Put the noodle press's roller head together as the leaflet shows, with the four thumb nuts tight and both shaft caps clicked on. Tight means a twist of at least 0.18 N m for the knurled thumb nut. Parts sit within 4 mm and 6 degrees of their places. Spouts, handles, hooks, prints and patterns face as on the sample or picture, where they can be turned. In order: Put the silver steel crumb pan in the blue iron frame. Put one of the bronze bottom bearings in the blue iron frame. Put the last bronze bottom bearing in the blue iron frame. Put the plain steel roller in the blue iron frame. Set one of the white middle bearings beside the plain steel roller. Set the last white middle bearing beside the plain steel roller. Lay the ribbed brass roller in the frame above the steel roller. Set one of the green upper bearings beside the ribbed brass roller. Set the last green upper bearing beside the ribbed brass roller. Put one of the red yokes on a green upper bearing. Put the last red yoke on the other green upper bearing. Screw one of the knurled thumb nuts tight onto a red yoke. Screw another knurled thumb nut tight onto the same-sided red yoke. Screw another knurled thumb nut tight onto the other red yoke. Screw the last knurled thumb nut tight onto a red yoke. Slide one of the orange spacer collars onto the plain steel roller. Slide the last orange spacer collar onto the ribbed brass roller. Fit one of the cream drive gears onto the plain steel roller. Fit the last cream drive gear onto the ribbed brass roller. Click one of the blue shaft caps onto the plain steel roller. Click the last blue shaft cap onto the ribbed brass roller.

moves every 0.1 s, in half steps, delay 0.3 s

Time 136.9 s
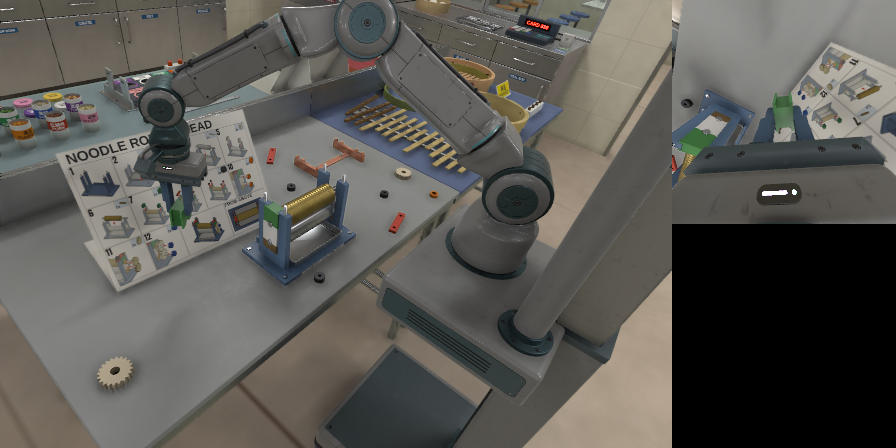C539 R439638416501600500400501505025e517544423

R581478593498468499500
R594476581498468499500
R603476570500466500500e586450539
R609476555500466500500e591448528
R614478544501468498500e591448515
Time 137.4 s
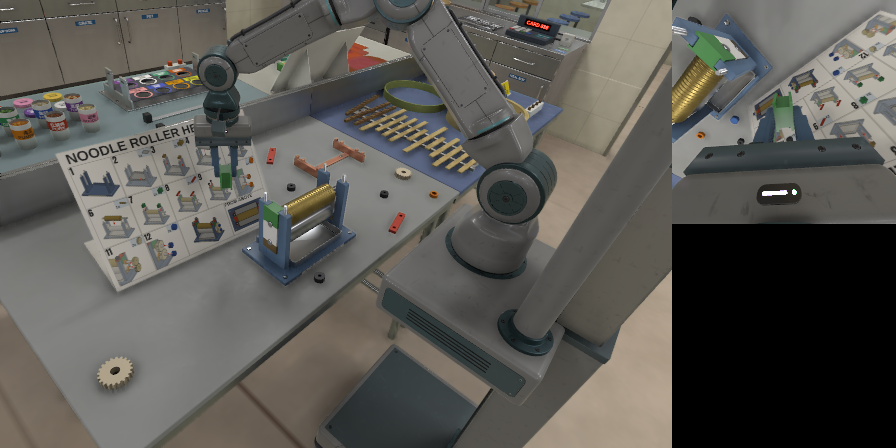C539 R457632444501600500403501474025e532533440

R619480535501468498500
R621480532498468499500
R622482533498468499500
R619488531501468498500
R599508526501470498500
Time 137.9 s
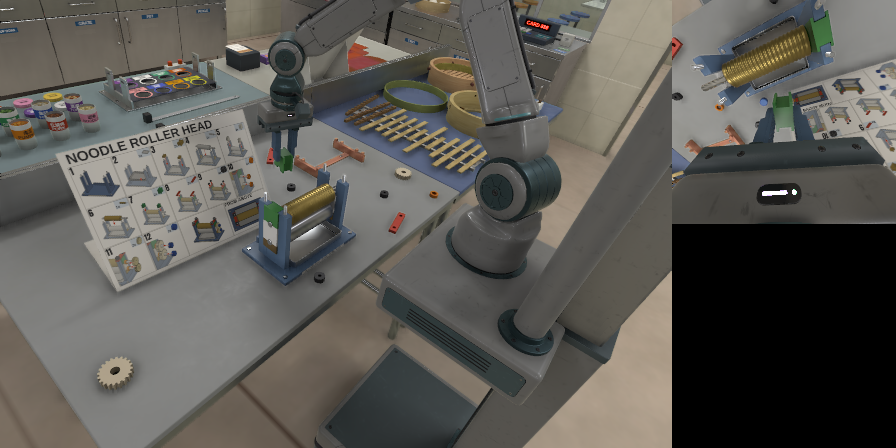C539 R489626456501600500416501445025e557519446

R576526518498474499500
R541538512498484499500
R513536505
R500522500
R498508499
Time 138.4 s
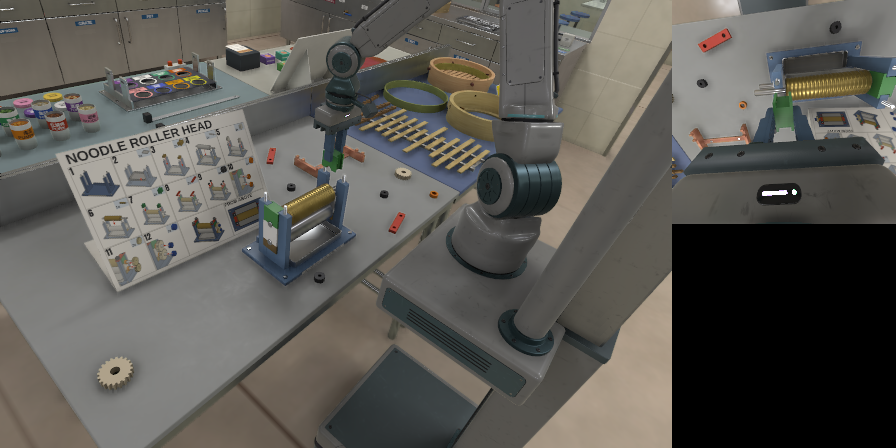C539 R516629463501600499434500424025e577511443

hold
hold
hold
hold
hold
R502504501502500501504
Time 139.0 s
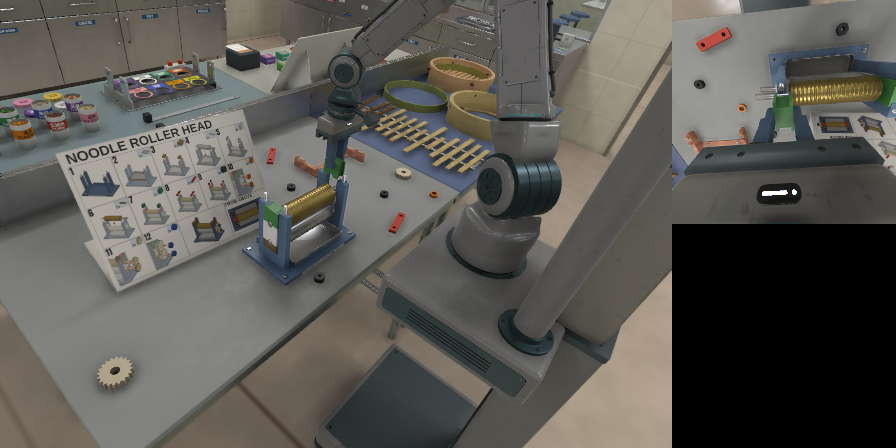C539 R516632463501600499435500424025e575512445

R502510501
R502512501
R499512502
R499516502e495508513
R500522500e492512516
R500532500e486514518
R500538500e479516519
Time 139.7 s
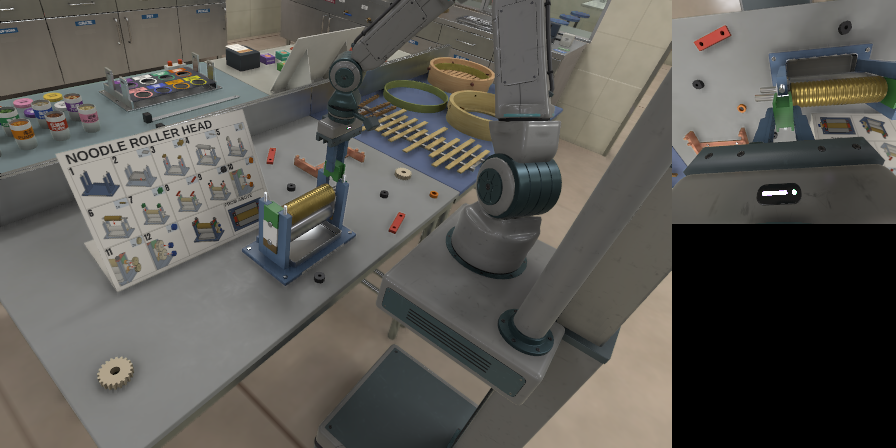C539 R516635463501600500435500424025e574513446

R500536500e480516517
R500526500e487512513
R500512500e495506506
Re497502501
hold
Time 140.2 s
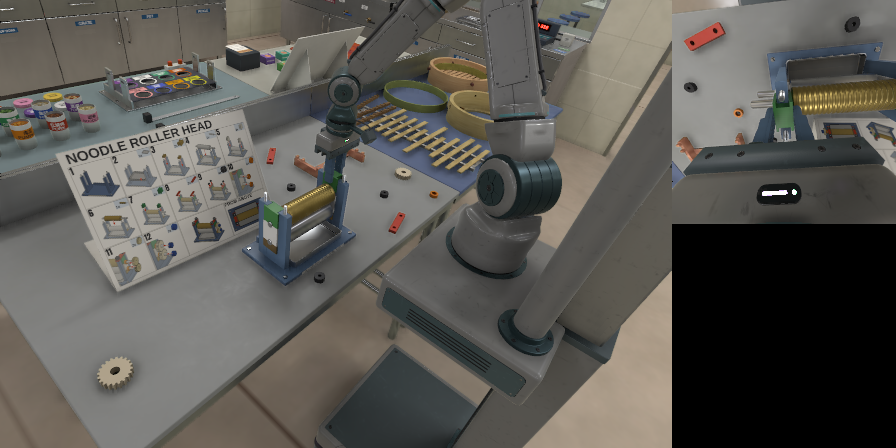C539 R516643463501600500435501424025e570517450

hold
R500502500500500500512
hold
hold
hold
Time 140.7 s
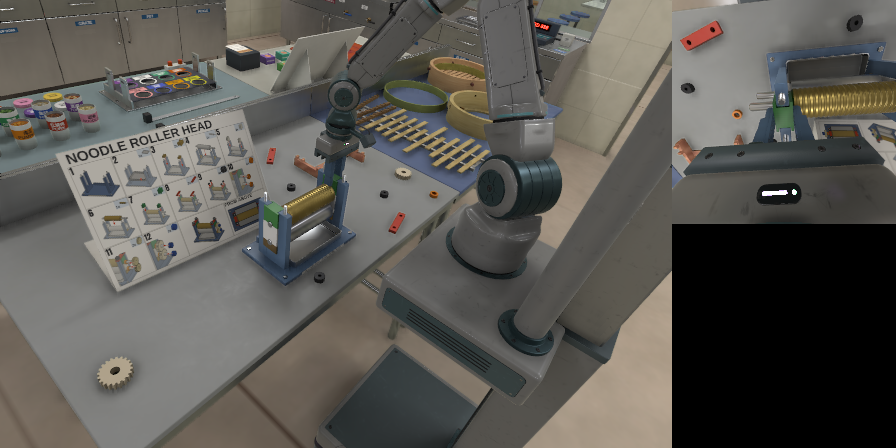C539 R516645463501600500435500424033e569517451

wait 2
R500482500
R496462503502502501500
R483456516504508500500
R462462535509514500515
R433484558513520502500
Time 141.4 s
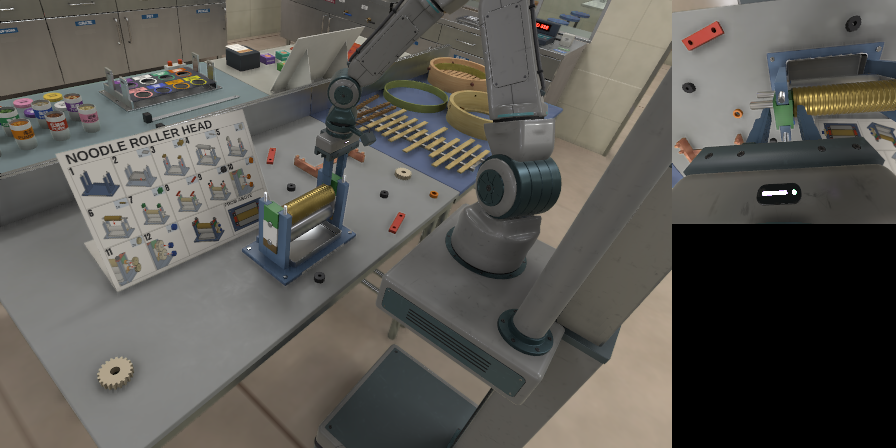C539 R516642463501600500434500424037e570517450

R413504575515524501500e442540531
R404516584515524501500
R406520589516526504500
R412520594517526506500
R418520600517526506500
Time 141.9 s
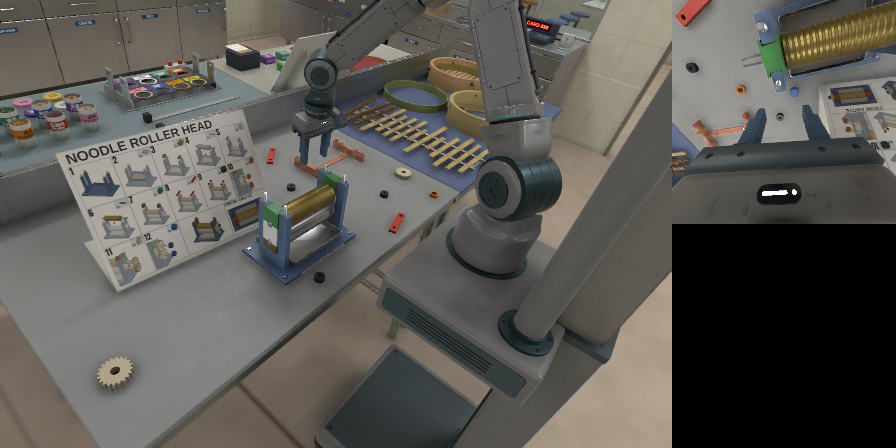C539 R500637477501599510423507437052e564519451

R429522610517524506500
R440522615519524507500e451570531
R455520621518526509500
R464520625518524509500
R471524629517524511500
